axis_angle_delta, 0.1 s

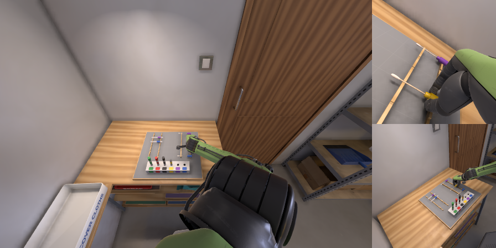R 417 -483 41, 10 -7 -99, 61 -78 12, 4, tips 15 33 125, 16 59 126, 7 43 74, -10 40 66. Base. Head -51 44. Camera 102 -64 759, 45 -56 -69, -78 -63 0

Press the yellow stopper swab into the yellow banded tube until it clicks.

position: 0.0 0.1 1.1; rotation: -0.69 -0.57 0.45 1.1; gripper: 0.0; thumb: 0.0 0.3 -0.1; index: 0.0 -0.3 -0.1; middle: 0.0 0.0 -0.2; ring: 0.0 0.0 -0.2
